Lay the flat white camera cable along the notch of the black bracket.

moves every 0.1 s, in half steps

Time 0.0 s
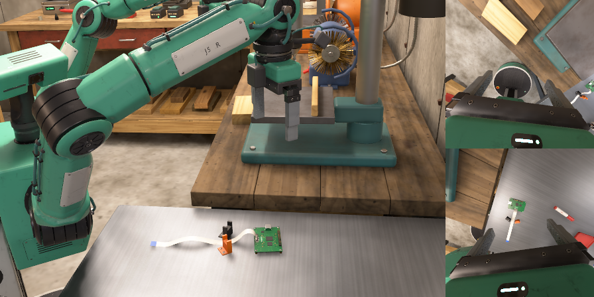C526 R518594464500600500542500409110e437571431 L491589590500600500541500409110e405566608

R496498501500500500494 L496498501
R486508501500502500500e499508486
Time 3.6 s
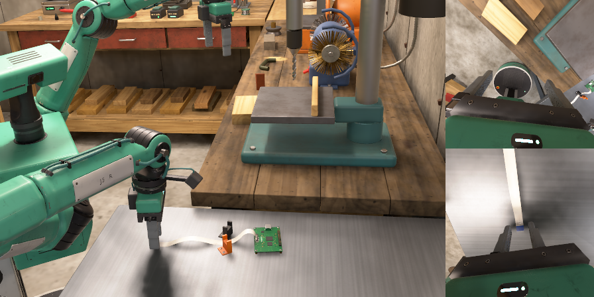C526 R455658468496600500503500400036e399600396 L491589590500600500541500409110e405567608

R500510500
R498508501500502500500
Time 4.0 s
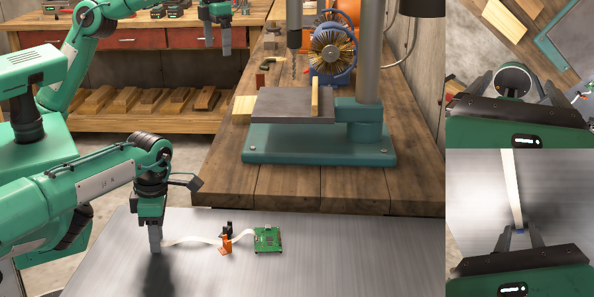C526 R455660468496600500502500400036e400600395 L491589590500600500541500409110e405567608

R498498501
hold
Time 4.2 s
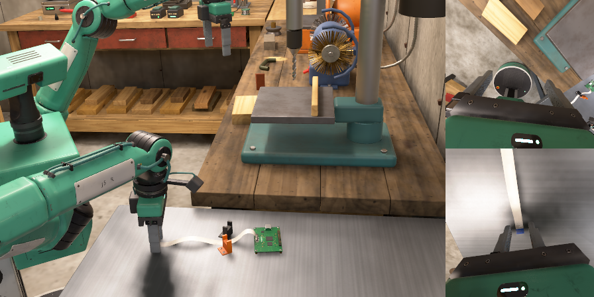C526 R455660468496600500502500400036e400600395 L491590590500600500541500409110e405567608

hold
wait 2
R497498500
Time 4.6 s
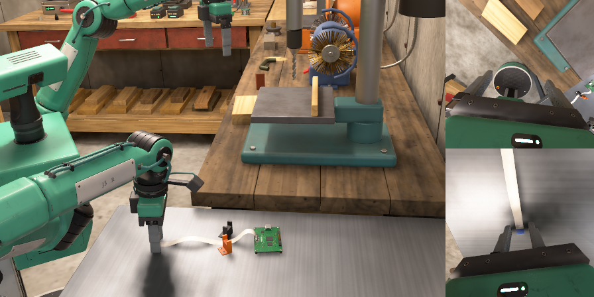C526 R456660468496600500502500400036e400600395 L491590590500600500541500409110e405567608

R497498500500500500490
R497500500499502498500
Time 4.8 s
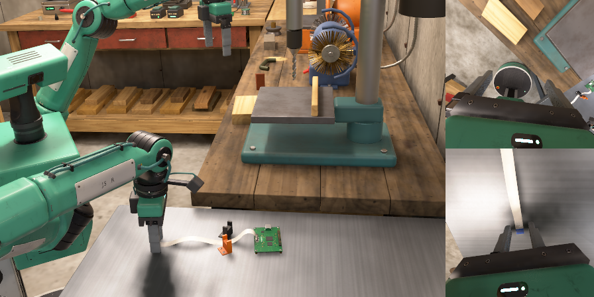C526 R456660468496600500502500400030e400600395 L491590590500600500541500409110e405567608

R498500501499502498483
hold
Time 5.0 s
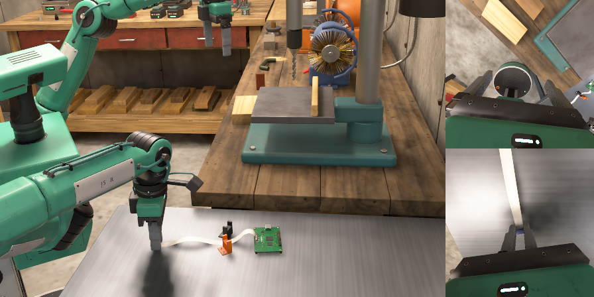C526 R456660468497600500501500400015e399600396 L491589590500600500541500409110e405567608

R498500501
hold
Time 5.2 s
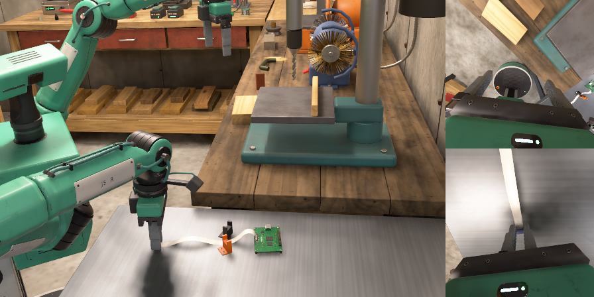C526 R456660468497600500501500400015e399600396 L491589590500600500541500409110e405567608

R498500501500500500496
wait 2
R496476501
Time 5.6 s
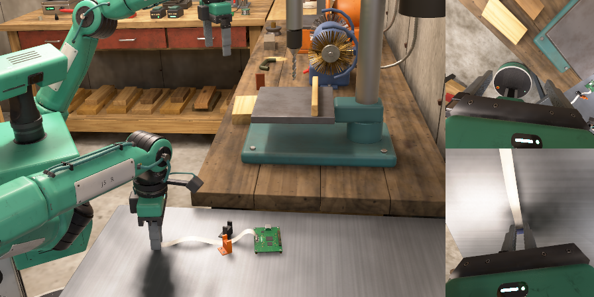C526 R455659468497600500501500400015e399600396 L491590590500600500541500409110e405567608

R496452501
R497434503
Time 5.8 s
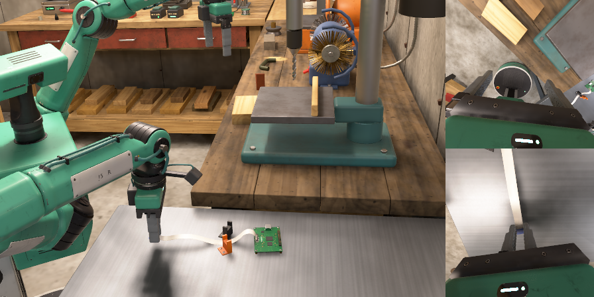C526 R455653468497600500501500400015e398599396 L491590590500600500541500409110e405567608

R498426504500502500500
R504422507500506500500
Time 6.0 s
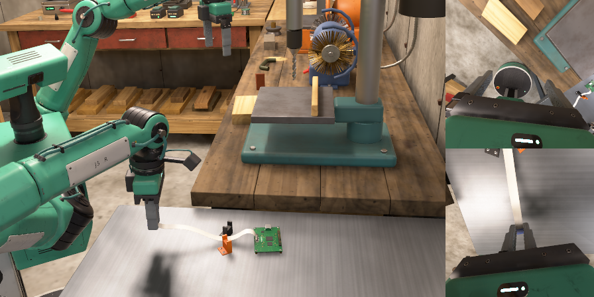C526 R455645468497600500500500400015e397597397 L491589590500600500541500409110e405567608

R509424514500510500500e515474516
R513432523500514500500e533476515
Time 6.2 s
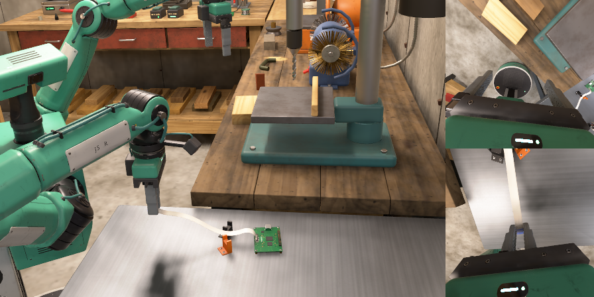C526 R457637470497600500496500400015e398594399 L491589590500600500541500409110e405567608

R515444531501518502500e529466523
R514462543501526502500e528458531
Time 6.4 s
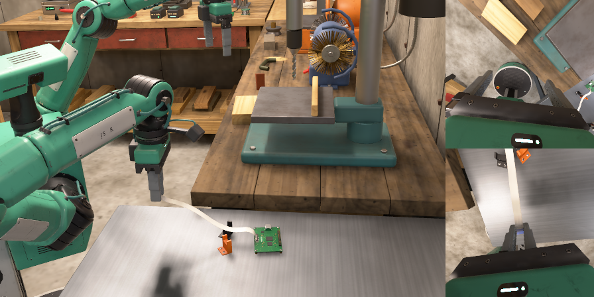C526 R459632473496600500488500401015e401590402 L491590590500600500541500409110e405567608

R512480552500534500500e533462530
R509494555500538500500e542472523
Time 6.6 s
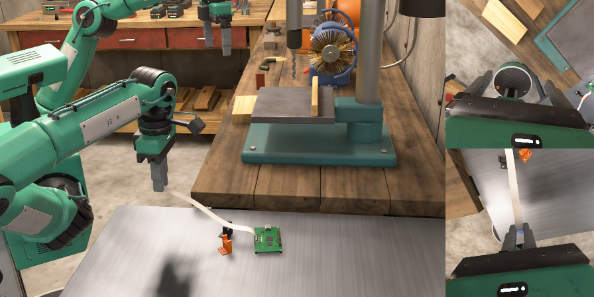C526 R460631479496600500475499403015e404586405 L491590590500600500541500409110e405567608

R507504553502538499500e547482516
R501518548502528499500e548494508
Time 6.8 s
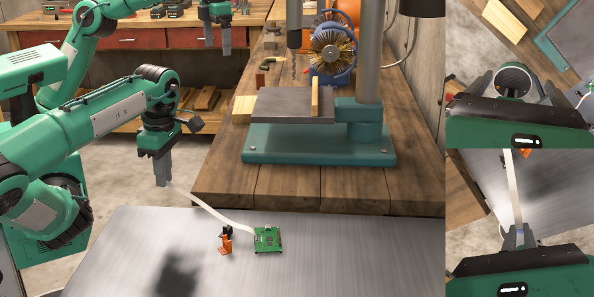C526 R461632485497600501462500407015e409583408 L491589590500600500541500409110e405566608

R495528541500516500500e547504503
R491530530500510500500e542512497
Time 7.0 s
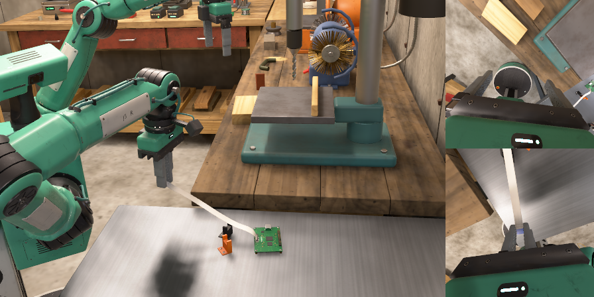C526 R460635488497600501458499409015e414583408 L491590590500600500541500409110e405567608

R491526520502506499500e529508497
R492514512e512502498
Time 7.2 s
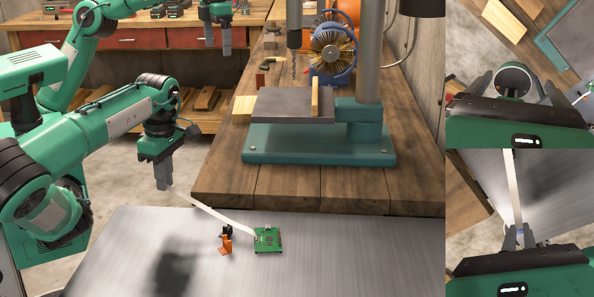C526 R459638490497600501456500410015e417584408 L491590590500600500541500409110e405567608

hold
hold
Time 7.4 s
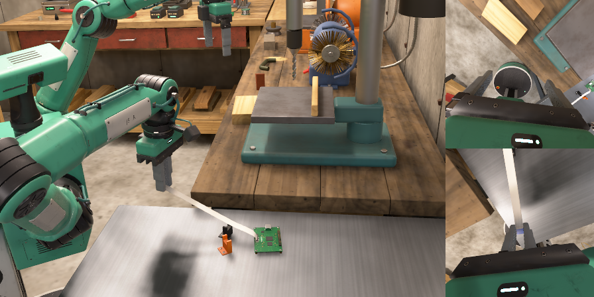C526 R459638490497600501457500410015e417584408 L491589590500600500541500409110e405566608

hold
R494512502
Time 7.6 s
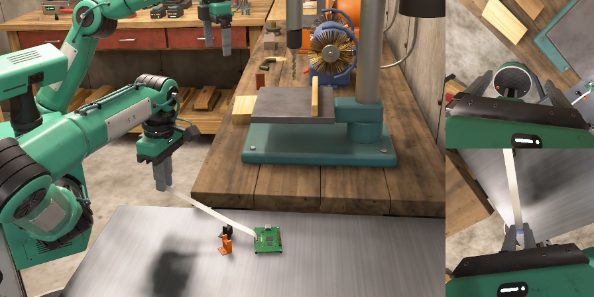C526 R459638490497600501457500410015e417584408 L491589590500600500541500409110e405566608

R491526505
R491534505
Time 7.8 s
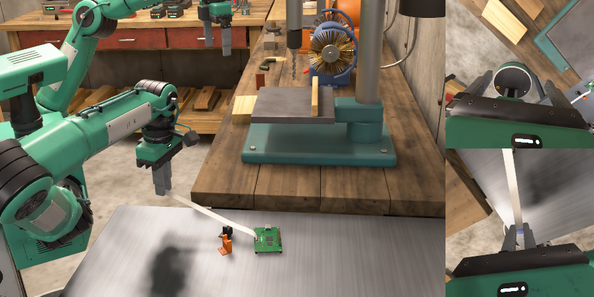C526 R458642491497600501457500410015e417585408 L491589590500600500541500409110e405566608

R491532505
R490532503
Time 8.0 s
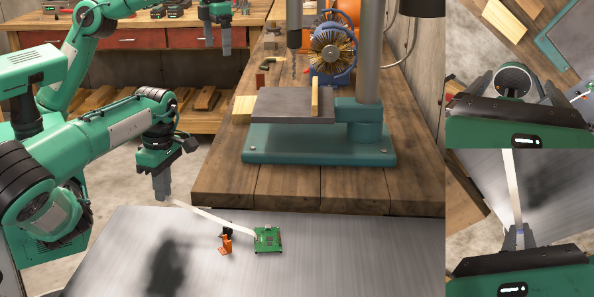C526 R458646491497600501457500410015e418585407 L491590590500600500541500409110e405566608

R493532504
R496534501
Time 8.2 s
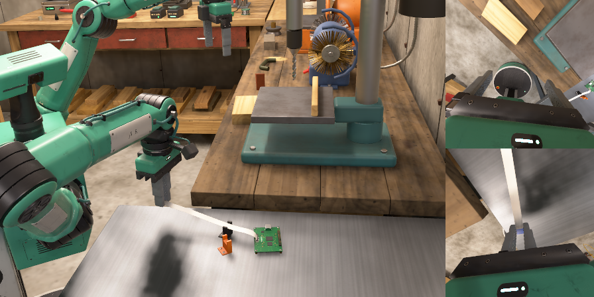C526 R457649491497600501457500410015e419586407 L491589590500600500541500409110e405566608

R498534501
R502532499
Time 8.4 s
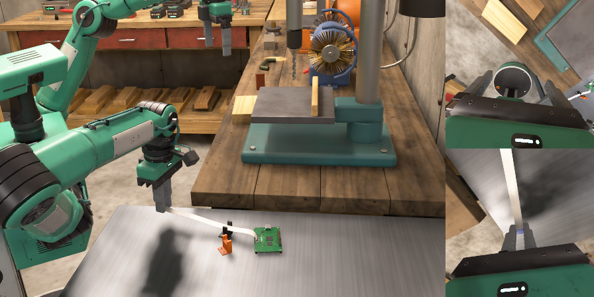C526 R457653491497600501457500410015e420586407 L491590590500600500541500409110e405566608

R503530497500502500500
R505528496
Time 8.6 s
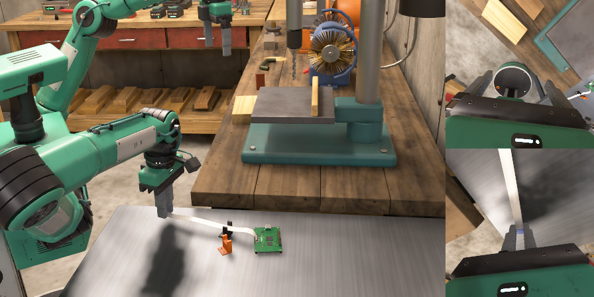C526 R458657491497600502456500410015e421587407 L491590590500600500541500409110e405566608

R505524496500500500500
R503514497
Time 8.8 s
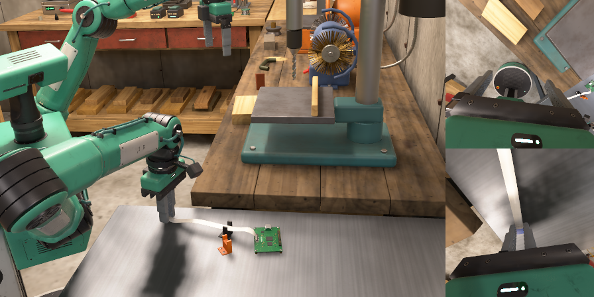C526 R459659490497600502456500410015e423588406 L491590590500600500541500409110e405566608

hold
hold
hold
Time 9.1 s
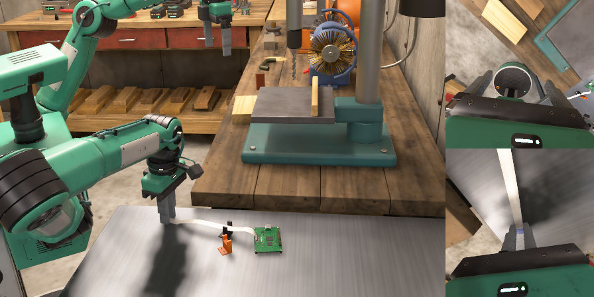C526 R459659490497600502456500410015e423588406 L491590590500600500541500409110e405566608

R498498501500500500521
hold
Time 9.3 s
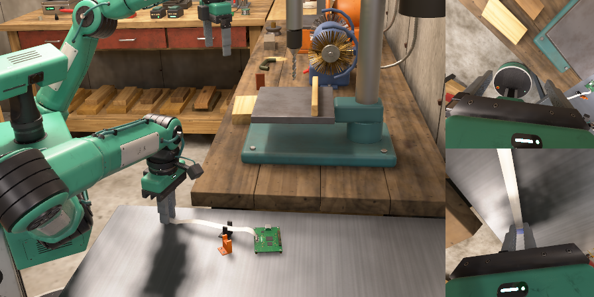C526 R459659490497600502456500410022e423588406 L491589590500600500541500409110e405566608

hold
hold
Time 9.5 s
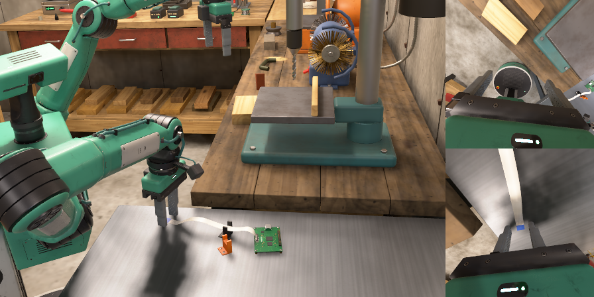C526 R459659491497600502456500410036e423588406 L491589590500600500541500409110e405566608

R496486501
R496464501
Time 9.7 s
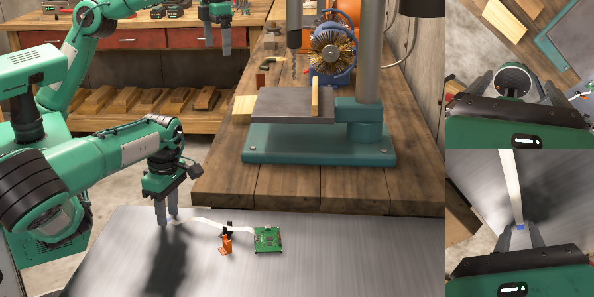C526 R459659491497600502456500410036e423588406 L491590590500600500541500409110e405566608

R493442504
R485428507
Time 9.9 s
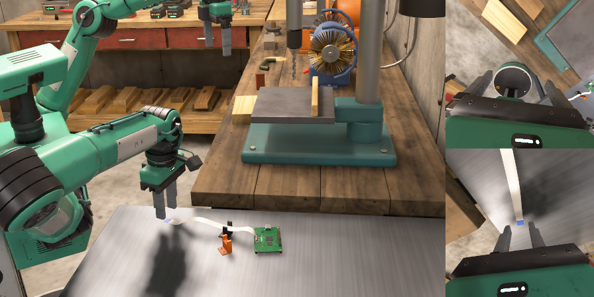C526 R458653491497600502456500410036e421587407 L491590590500600500541500409110e405566608

R478424511
R473426514e494494505
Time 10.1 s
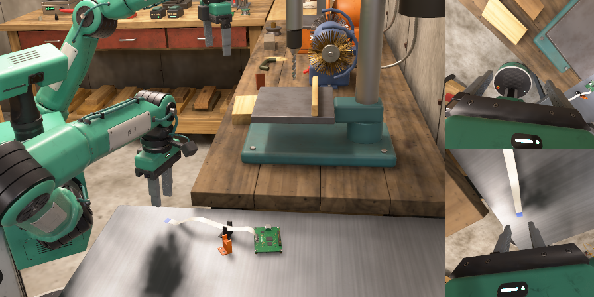C526 R456645492497600502456500410036e417585408 L491589590500600500541500409110e405566608

R473436514e507502499
R479452509
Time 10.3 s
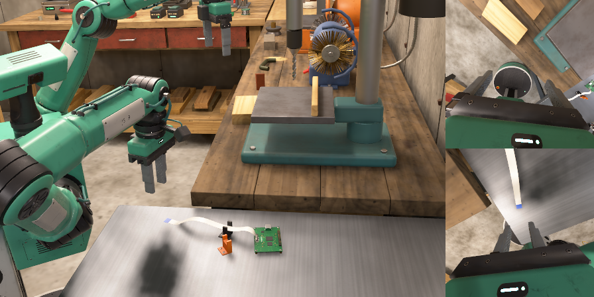C526 R454638493497600501456500410036e418585408 L491589590500600500541500409110e405567608

R487472506
R493488504
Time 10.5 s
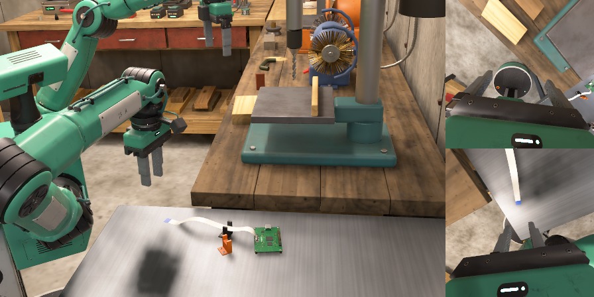C526 R452635494497600501456500410036e417584408 L491590590500600500541500409110e405567608

hold
hold
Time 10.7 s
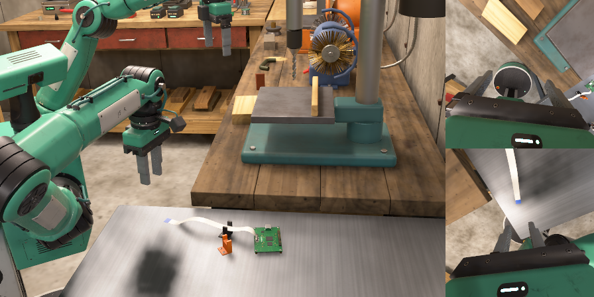C526 R452634494497600501456500410036e417584408 L491590590500600500541500409110e405567608

hold
hold
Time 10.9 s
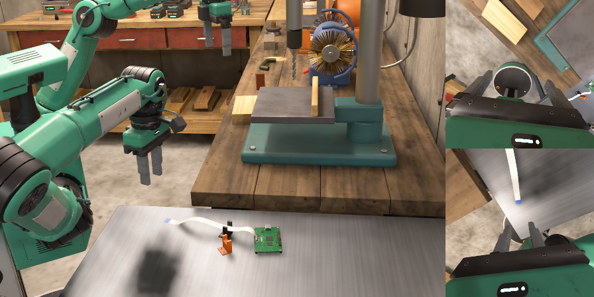C526 R452634494497600501456500410036e417584408 L491590590500600500541500409110e405567608

hold
hold
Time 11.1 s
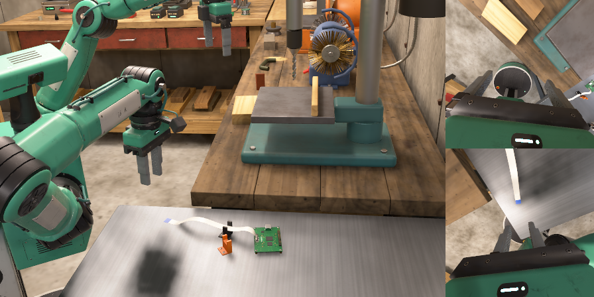C526 R452634494497600501456500410036e417584408 L491590590500600500541500409110e405567608

hold
hold
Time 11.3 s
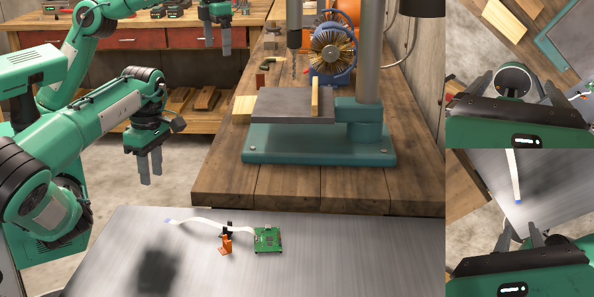C526 R452634494497600501456500410036e417584408 L491590590500600500541500409110e405567608

done
